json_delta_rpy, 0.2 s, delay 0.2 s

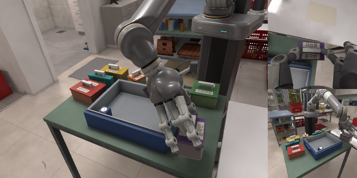R 730 261 903, -17 57 -80, 90 42 11, 59, tips 0 -44 176, 30 107 170, 0 38 178, -30 107 170. Camera 1091 445 1287, -55 -62 -56, -71 70 -9

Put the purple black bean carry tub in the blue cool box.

{"arm": {"position": {"x": -2.5, "y": -34.3, "z": 18.4}, "rotation": {"roll": 0.0, "pitch": -0.1, "yaw": -1.5}, "grip": 0.29, "index": {"index_x": 0.0, "index_y": -1.1, "index_z": 0.4}, "ring": {"ring_x": 0.0, "ring_y": -1.1, "ring_z": 0.4}}}
